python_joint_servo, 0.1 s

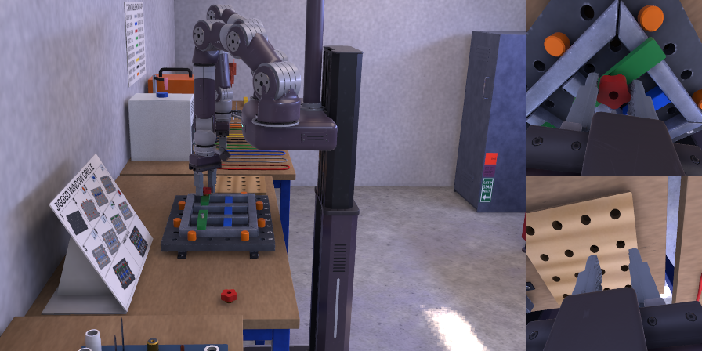R joints 54 50 12 126 0 -8 -54, 224 -411 127, 0 0 -100, 0 -100 0, 35. L joints -50 51 25 104 -41 0 39, 270 -59 90, 0 -1 -100, -78 -62 0, 38. Torso joints 874. Base. Camera 161 1751 692, -4 -96 -29, -100 4 2
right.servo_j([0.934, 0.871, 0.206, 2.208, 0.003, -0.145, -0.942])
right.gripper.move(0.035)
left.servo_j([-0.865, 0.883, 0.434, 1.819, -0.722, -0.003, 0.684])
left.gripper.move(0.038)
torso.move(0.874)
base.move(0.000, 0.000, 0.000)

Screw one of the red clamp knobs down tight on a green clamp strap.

right.servo_j([0.934, 0.871, 0.206, 2.209, 0.005, -0.146, -0.943])
left.servo_j([-0.870, 0.906, 0.397, 1.835, -0.943, 0.008, 0.431])
left.gripper.move(0.000)
